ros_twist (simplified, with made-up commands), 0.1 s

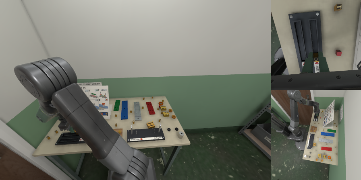R 352 405 65, 0 0 -100, 100 0 0, 12. Base. Camera -81 -4 678, 83 -6 -56, -7 -100 0

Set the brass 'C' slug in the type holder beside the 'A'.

twist: {linear: {x: -0.010, y: -0.007, z: -0.061}, angular: {x: 0.00, y: 0.00, z: 0.00}}
gripper: {position: 0.000}
cmd_vel: {linear: {x: 0.000, y: 0.000}, angular: {z: 0.00}}
